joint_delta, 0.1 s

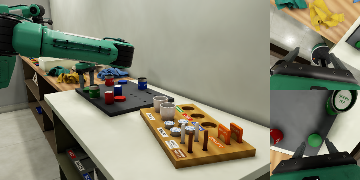R joints 75 29 -83 105 -103 93 -26, 540 -76 56, 0 0 -100, -98 -19 0, 70. L joints 105 58 -92 113 102 -97 56, 517 288 241, 0 0 -100, 0 -100 0, 110. Torso joints 584. Base. Camera -272 -1045 378, 75 60 -28, 62 -79 -2

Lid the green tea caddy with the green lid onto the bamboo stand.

R496500498498496496498500 B500500500
